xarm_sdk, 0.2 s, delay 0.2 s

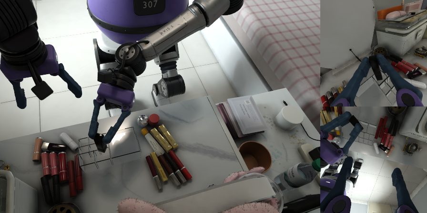R 540 -331 228, 0 0 -100, 0 -100 0, 100. L 623 -247 151, 80 -54 -26, -55 -83 7, 18. Camera 881 -214 653, -50 21 -84, 29 95 7
right.set_servo_cartesian([540.4, -331.3, 228.0, 180.0, 0.0, 0.0])
right.set_gripper_position(850)
left.set_servo_cartesian([623.0, -246.6, 150.8, 164.8, -74.2, -18.5])
left.set_gripper_position(150)

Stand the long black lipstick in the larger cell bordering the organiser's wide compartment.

right.set_servo_cartesian([540.4, -331.2, 228.1, 180.0, 0.0, 0.0])
left.set_servo_cartesian([624.2, -253.0, 149.4, 177.6, -79.0, -35.4])
left.set_gripper_position(0)
